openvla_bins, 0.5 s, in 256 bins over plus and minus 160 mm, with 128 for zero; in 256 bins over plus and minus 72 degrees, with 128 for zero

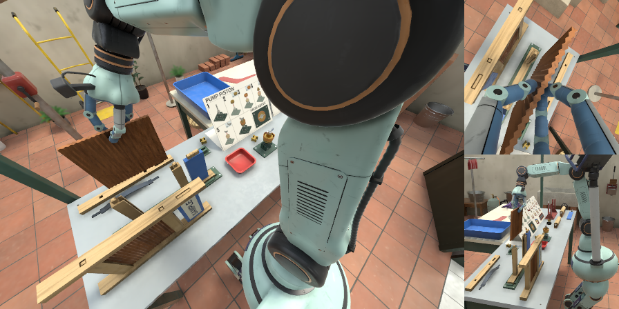R -289 -51 379, -40 79 47, -67 -60 44, 6, tips 0 -16 147, 4 5 145, -9 5 144. Base. Head -41 52. Camera 1520, 0 -62 -79

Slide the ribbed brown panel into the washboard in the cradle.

132 137 121 127 130 127 0 128 128 128 129 128 129 127 128 129 128 128 128 128 128
